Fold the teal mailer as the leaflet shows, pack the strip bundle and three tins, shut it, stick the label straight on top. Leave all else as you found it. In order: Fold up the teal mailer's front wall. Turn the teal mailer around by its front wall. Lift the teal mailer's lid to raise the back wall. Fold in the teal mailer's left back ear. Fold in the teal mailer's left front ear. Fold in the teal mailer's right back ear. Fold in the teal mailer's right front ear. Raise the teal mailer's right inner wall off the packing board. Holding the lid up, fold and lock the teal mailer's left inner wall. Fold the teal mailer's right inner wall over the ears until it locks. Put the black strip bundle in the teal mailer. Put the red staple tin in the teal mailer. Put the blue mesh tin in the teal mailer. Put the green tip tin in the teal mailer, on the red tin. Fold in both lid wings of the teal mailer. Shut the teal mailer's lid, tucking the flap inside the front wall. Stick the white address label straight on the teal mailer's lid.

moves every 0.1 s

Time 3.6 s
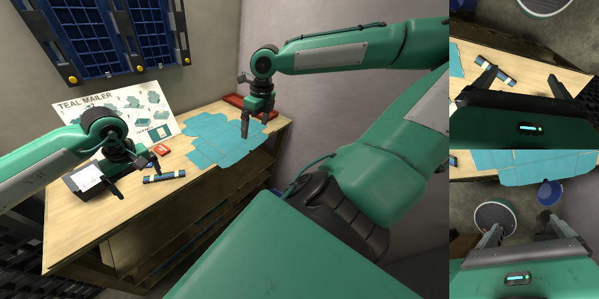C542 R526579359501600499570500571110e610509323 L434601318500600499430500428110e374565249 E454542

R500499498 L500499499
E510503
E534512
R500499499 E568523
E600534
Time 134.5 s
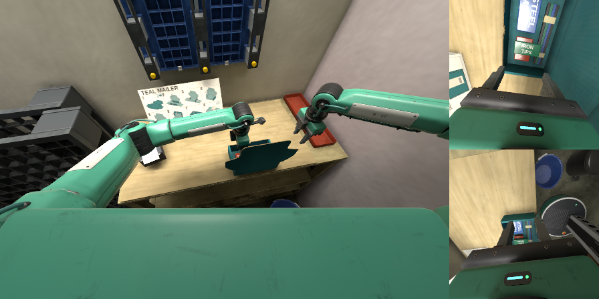C558 R579634345500600501526501403044e646555285 L515651347503600502517501401083e423599322 E500557

R487496469 L462457474500501503496
R493498480e501498498 L475463460500501502496
R497499490 L490476453499500502496e488487503
L499486455499500501496e498487505
L503492466499500500496e502487506
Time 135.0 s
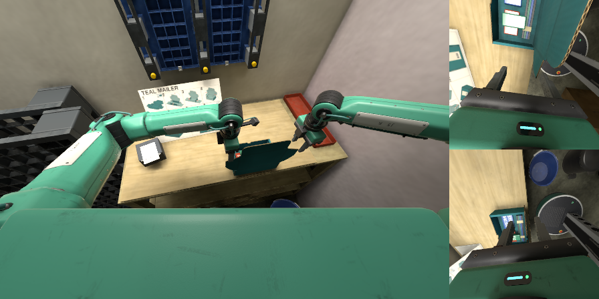C558 R575633336500600501526501403044e648554283 L504634329500600502516502401074e412592324 E500557

L503496478499500500496e502485507
L501498489499500500496
L499499496500500500496
L499499498500500500496
L499499499500500500496
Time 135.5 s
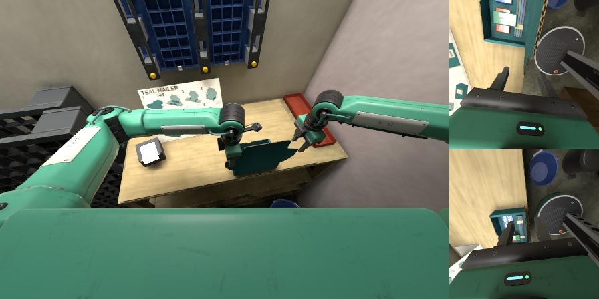C558 R575633336500600501526501403044e648554283 L505633323500600502516502401063e412588325 E500557

L500499499500500500496
L499500499500500500496
L499500499500500500496
L499499499500500500496
L499499499500500500496
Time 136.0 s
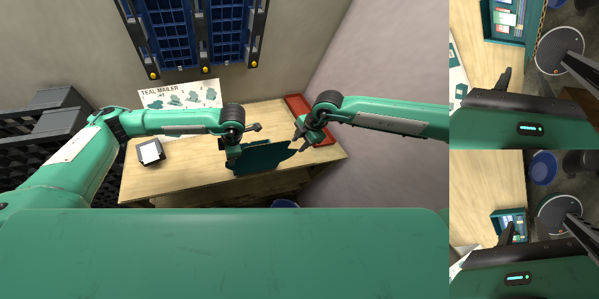C558 R575633336500600501526501403044e648554283 L505633323500600501516502401054e412588325 E500557

L499499499500500500496
L499500499500500500496
R499500499 L499500499500500500495
R499504499 L499504499
R499509499 L499509499500501500500
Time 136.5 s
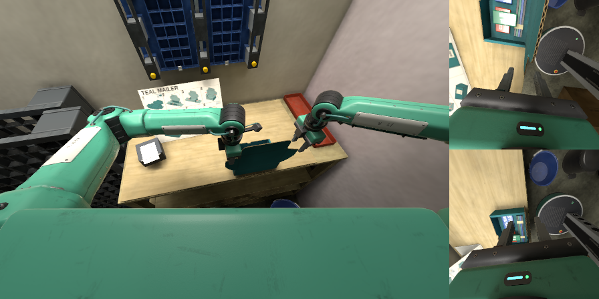C558 R575634336500600501526501403044e648555283 L505634323499600501516501401045e412588325 E500557

R499517499500501499500 L498518500500502499500
R498523500 L498523501500503499500
R498520500500501500500 L498520501499503500500
R499513499499501500460 L498513500499502500460
R500506499500501500460 L499506499500501500460
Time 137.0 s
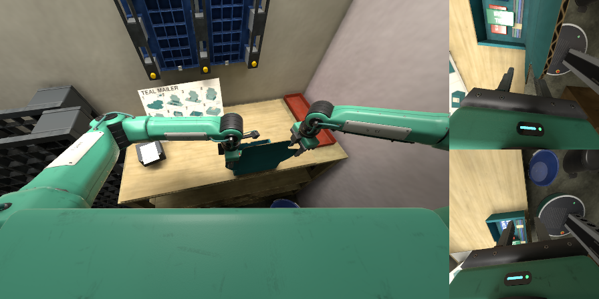C558 R575643336500600500524500403034e647558285 L504644324500600500511500401043e411592323 E500557

R499501499500500500466 L499501499501500500460
R499498499500500500500 L499499499500500500479
L499499499500500500500
hold
R499498499500499500500 L499499499500501500500
